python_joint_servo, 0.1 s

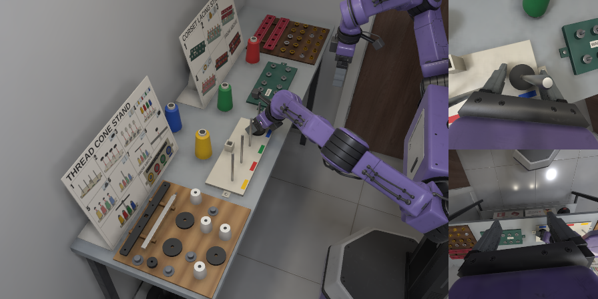R joints 152 50 63 112 -5 -122 98, 380 -191 259, 0 0 -100, 0 100 0, 94. L joints 117 -4 52 73 95 44 33, 612 -113 35, 47 -28 -84, -51 -86 1, 66. Torso joints 585. Base. Camera 405 960 1131, 19 -64 -75, -96 -29 0
right.servo_j([2.658, 0.871, 1.103, 1.956, -0.080, -2.135, 1.713])
right.gripper.move(0.094)
left.servo_j([2.037, -0.076, 0.913, 1.279, 1.654, 0.768, 0.577])
left.gripper.move(0.066)
torso.move(0.585)
base.move(0.000, 0.000, 0.000)

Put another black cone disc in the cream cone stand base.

left.servo_j([2.169, 0.003, 0.908, 1.475, 1.644, 0.754, 0.670])
